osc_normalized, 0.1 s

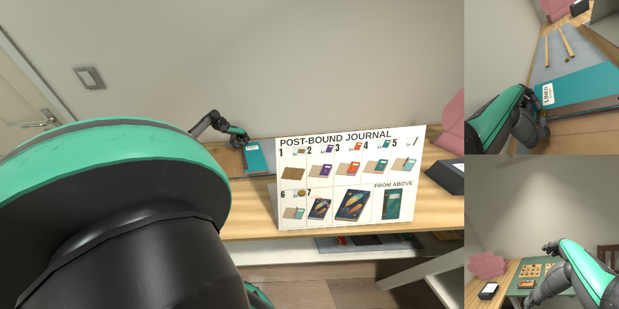R 380 -427 568, 67 43 -60, 67 -71 24, 96, tips 15 -12 123, 21 106 124, 4 106 125, -13 107 122, -28 104 102. L 433 607 28, 5 -15 -99, -98 17 -7, 6, tips 18 -31 106, 18 -60 108, 7 -44 64, -10 -41 57, -22 -40 52. Base. Head 58 38. Camera 89 73 531, 36 67 -65, 84 -53 -8

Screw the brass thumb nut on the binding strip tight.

[0.000, 0.000, 0.000, 0.000, 0.000, 0.000, -1.00, 0.000, 0.000, 0.000, 0.000, 0.000, 0.000, 0.000, 0.000, 0.000, 0.000, 0.000, 0.000, 0.000, 0.000, 0.000, -0.006, 0.001, 0.003, 0.005, 0.003, 0.286, 0.80, 0.000, 0.000, 0.000, 0.000, 0.000, 0.000, 0.000, 0.000, 0.025, 0.000, 0.006, 0.013, 0.004, 0.006, 0.024, 0.000, 0.000, 0.000, 0.000, 0.000]
